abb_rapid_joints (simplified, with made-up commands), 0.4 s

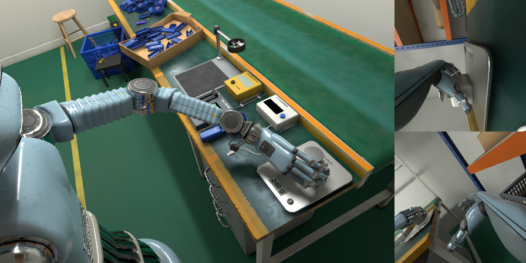R joints -30 60 1 114 57 18 78, 433 -349 7, 48 85 -22, 86 -50 -4, 108, tips 16 23 126, 25 155 127, 7 155 127, -11 156 122, -28 156 103. L joints 79 35 -72 69 -54 11 66, 729 -107 50, 83 -11 -54, 9 99 -6, 92, tips 16 -35 127, 25 -143 128, 6 -144 128, -12 -144 123, -27 -147 106. Torso joints 250. Camera 381 -378 689, 16 65 -74, 89 -41 -18
T_ROB_R: MoveAbsJ [-30.4,60.3,1.3,114.0,56.7,17.7,77.8], v10, fine, tool0;
T_ROB_R: g_MoveTo 108.0;
T_ROB_R: Set_thumb [16.1,22.8,126.3];
T_ROB_R: Set_index [24.9,155.3,127.3];
T_ROB_R: Set_middle [6.5,155.1,127.3];
T_ROB_R: Set_ring [-11.4,155.8,122.5];
T_ROB_R: Set_little [-28.0,155.9,103.0];
T_ROB_L: MoveAbsJ [79.1,35.0,-71.8,68.7,-53.7,11.3,65.8], v10, fine, tool0;
T_ROB_L: g_MoveTo 91.8;
T_ROB_L: Set_thumb [16.1,-35.3,127.3];
T_ROB_L: Set_index [24.7,-143.5,128.0];
T_ROB_L: Set_middle [6.1,-143.5,127.9];
T_ROB_L: Set_ring [-11.8,-144.0,123.0];
T_ROB_L: Set_little [-27.3,-146.7,106.3];
Set_torso [249.7];

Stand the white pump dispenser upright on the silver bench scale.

T_ROB_R: MoveAbsJ [-30.4,60.3,1.2,114.0,56.7,17.7,77.8], v10, fine, tool0;
T_ROB_L: MoveAbsJ [90.3,43.2,-88.8,83.7,-50.7,-1.6,77.1], v200, fine, tool0;
T_ROB_L: g_MoveTo 108.0;
T_ROB_L: Set_thumb [16.1,-25.2,126.9];
T_ROB_L: Set_index [25.2,-151.7,126.9];
T_ROB_L: Set_middle [6.1,-151.9,126.8];
T_ROB_L: Set_ring [-11.8,-152.5,122.4];
T_ROB_L: Set_little [-27.3,-153.8,105.3];
